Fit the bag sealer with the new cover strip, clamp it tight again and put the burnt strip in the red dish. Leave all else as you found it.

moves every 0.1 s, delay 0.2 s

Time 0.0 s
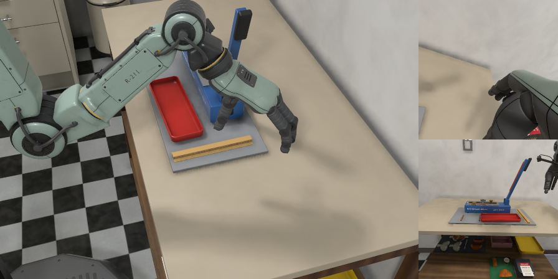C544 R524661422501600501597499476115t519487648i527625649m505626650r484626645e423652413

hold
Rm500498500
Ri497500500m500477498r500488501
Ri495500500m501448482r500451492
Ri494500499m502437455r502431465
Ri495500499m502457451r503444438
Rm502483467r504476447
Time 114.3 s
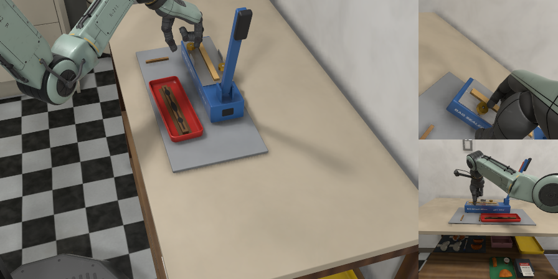C544 R482682532499600500596501529026t519527649i519592651m508552589r487548580e418647444

R496500516i500499500
R503500522i500501500
R508499524i499504501
R516499518i499507501
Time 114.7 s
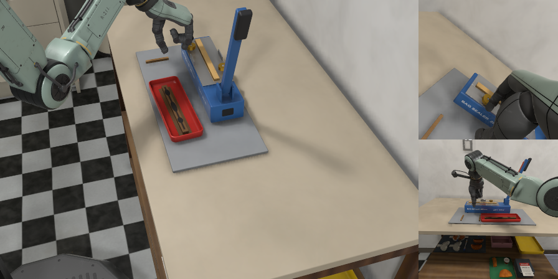C544 R476683532499600500596501529022t519526649i520583650m508552589r487548580e416647444

R521501509i499509502
R522501496i498510502
R519499488i499505501
R511498490i500499500
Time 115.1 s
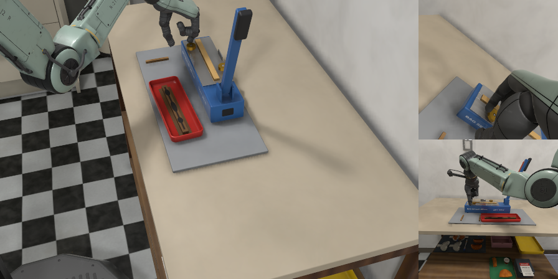C544 R481683541499600499596502529022t519527649i520584650m508552589r487548580e420643451

Ri500497499
hold
hold
R489501488
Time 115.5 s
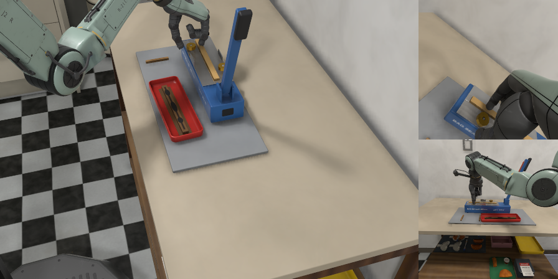C544 R487683537498600500596502530024t519527649i519587651m508552589r487548580e422644450

R478501477
R475501480
R477502490i501494500
R486502506
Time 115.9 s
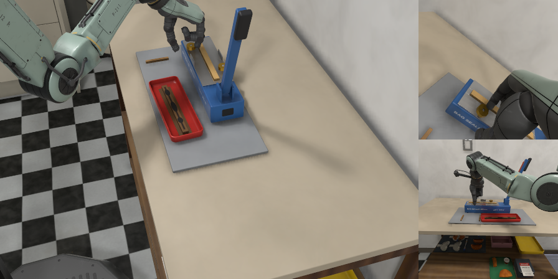C544 R483683533499600500596501529026t519527649i519591650m508552589r487548580e418646445

R496501518i500498500
R503501522
R508501522i500504500
R515501517
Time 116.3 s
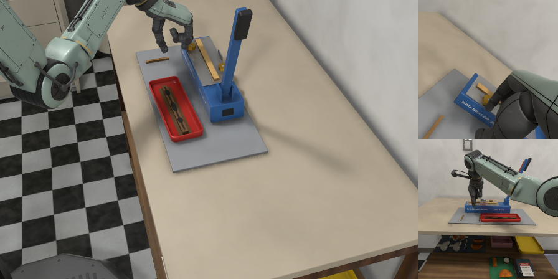C544 R476683534499600500596501529021t519527649i520582650m508552589r487548580e416647444

R520501509i499509501
R514501495
R504499483i499501500
R497499476i500498500
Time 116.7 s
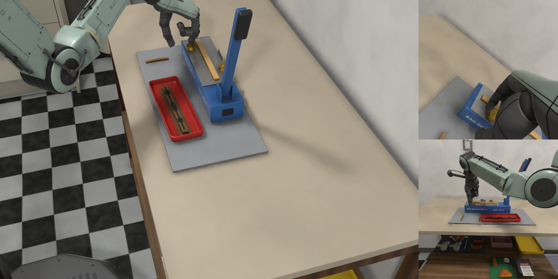C544 R481683541499600499596502529023t519527649i520586650m508552589r487548580e420643451

R491500476
R484502482i500492499
R480503491i500491499
R486503505i501492499
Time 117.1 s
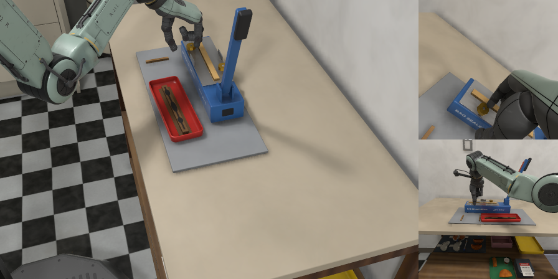C544 R482682533499600500596501529026t519527649i519592651m508552589r487548580e418646444

R496501517i500499500
R503500522i500501500
R508499523i499504501
R515499517i499507501
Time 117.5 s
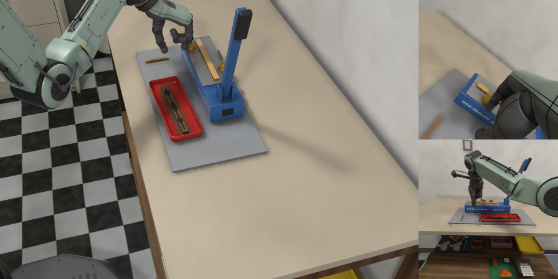C544 R476683533499600499596501529021t519526649i520581649m508552589r487548580e416647444

R521501509i499509502
R522501497i499508501
R518498489i500501500
R510498490i500499500
